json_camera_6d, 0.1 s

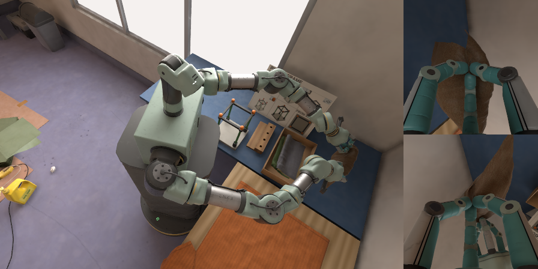R 627 177 937, 78 22 59, -34 -64 69, 1, tips 0 -7 145, 10 6 144, -6 4 144. L 719 58 1018, 77 47 43, 63 -44 -63, 5, tips 0 7 145, 9 -7 144, -11 -7 144. Base. Camera 1875, 7 -53 -85
{"right": {"position": [0.627, 0.177, 0.937], "rotation": [-0.533, 0.732, 0.424, -0.337, -0.644, 0.687], "gripper": 0.001, "thumb": [0.000, -0.007, 0.145], "index": [0.010, 0.006, 0.144], "middle": [-0.006, 0.004, 0.144]}, "left": {"position": [0.719, 0.058, 1.018], "rotation": [0.107, -0.761, 0.640, 0.634, -0.443, -0.634], "gripper": 0.005, "thumb": [0.000, 0.007, 0.145], "index": [0.009, -0.007, 0.144], "middle": [-0.011, -0.007, 0.144]}, "base": [0.000, 0.000, 0.000]}

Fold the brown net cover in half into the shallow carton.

{"right": {"position": [0.641, 0.207, 0.962], "rotation": [-0.519, 0.741, 0.426, -0.326, -0.632, 0.703], "gripper": 0.000, "thumb": [0.000, -0.003, 0.143], "index": [0.005, 0.003, 0.142], "middle": [-0.004, 0.002, 0.142]}, "left": {"position": [0.734, 0.087, 1.043], "rotation": [0.118, -0.753, 0.647, 0.616, -0.456, -0.642], "gripper": 0.000, "thumb": [0.000, 0.004, 0.144], "index": [0.008, -0.005, 0.143], "middle": [-0.009, -0.005, 0.142]}, "base": [0.000, 0.000, 0.000]}
